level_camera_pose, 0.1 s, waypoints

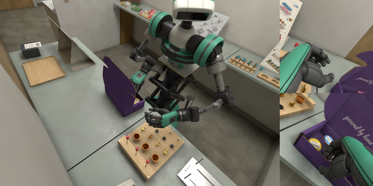R 50 693 658, -11 98 -14, -61 -18 -77, 26, tips 15 27 124, 21 68 125, 4 67 125, -13 67 122, -28 69 109. L 109 583 417, -82 29 49, 55 17 82, 26, tips 15 -26 125, 21 -67 125, 4 -67 126, -12 -68 122, -27 -70 109. Base. Camera 1574, 8 73 68, 99 -11 0
R512673414489598486439482423026t500500500i500500500m500500500r500500500l500500500 L527646354418529549555517582026t500500500i500500500m500500500r500500500l500500500 B500500500

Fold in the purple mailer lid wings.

R512667415488598486438482424026r500501499l500499500 L527646354418530548554517582026i500500501r500498500l500499500 B500500501
